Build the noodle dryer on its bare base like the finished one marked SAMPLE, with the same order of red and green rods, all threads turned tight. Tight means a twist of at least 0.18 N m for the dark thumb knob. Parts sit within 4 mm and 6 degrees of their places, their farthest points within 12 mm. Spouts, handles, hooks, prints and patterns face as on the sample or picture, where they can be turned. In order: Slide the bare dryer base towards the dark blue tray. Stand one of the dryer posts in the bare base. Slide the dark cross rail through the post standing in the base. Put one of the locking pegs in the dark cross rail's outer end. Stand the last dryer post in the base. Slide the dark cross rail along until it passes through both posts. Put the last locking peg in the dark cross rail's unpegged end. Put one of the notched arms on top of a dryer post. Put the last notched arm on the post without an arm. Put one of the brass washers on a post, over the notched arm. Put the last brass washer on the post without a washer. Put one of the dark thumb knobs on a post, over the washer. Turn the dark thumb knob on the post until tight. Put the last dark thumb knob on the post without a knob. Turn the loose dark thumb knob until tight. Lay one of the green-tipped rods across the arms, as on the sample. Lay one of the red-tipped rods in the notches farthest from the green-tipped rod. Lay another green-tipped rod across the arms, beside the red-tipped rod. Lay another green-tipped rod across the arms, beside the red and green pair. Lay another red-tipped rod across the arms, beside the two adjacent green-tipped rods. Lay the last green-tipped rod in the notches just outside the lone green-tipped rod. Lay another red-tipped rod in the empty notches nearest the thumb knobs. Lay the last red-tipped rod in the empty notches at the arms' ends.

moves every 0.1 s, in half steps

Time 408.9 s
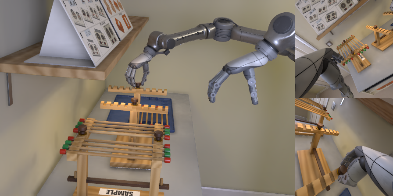C518 R496615649499600500415500447032t515527634i525575635m507575635r489575632e599549692 L566575487500600500600500494103t509510633i525388635m506387635r489387631e653566435

R506496502500500500500
hold
hold
Rt502513501i501491501m500491502
hold
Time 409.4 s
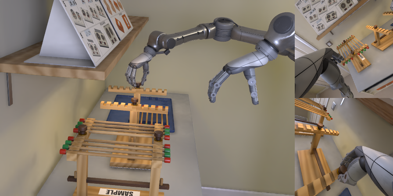C518 R496614649500600500415500447028t515529634i525573636m507573636r489575632e599549692 L566575487500600500600500494103t509510633i525388635m506387635r489387631e653566435

R503498502i500491500m500489500
Rt503515498i499489499m499486497
Rt504522495i499488498m499486496
R503502502t505528492
Rt506530491m500488495
Rt506530491
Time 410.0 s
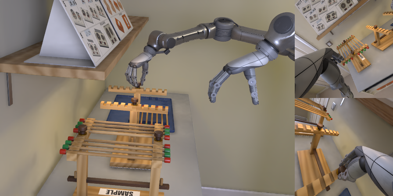C518 R496614649499600500416500446020t515532636i527569638m507569639r489575632e599549692 L566575486500600500600500494103t509510633i525388635m506387635r489387631e653566435

Rt506531490
hold
hold
R505500504500506500500
R506496502498514499500
R506496502498524499500
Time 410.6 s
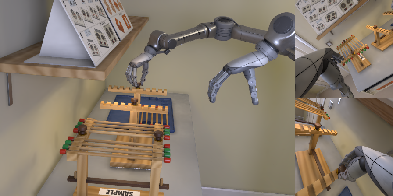C518 R496614649500600499412500452020t515533636i528569638m507570639r489575632e600547692 L566575486500600500600500494103t509510633i525388635m506387635r489387631e653566435

R504496501500532500500
R504496501500538500500
R504496501500538500500
R503496502500524500500
Rt502511496
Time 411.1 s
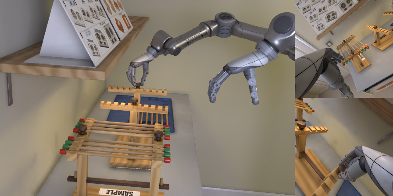C518 R496614649500600500403500476020t516534636i529569638m507570639r489575632e600543692 L566575486500600500600500494103t509510633i525388635m506387635r489387631e653566435

Rt503513495
hold
Rt504520493m499488495
Rt505526492i497492498m499489496
Rt506532489
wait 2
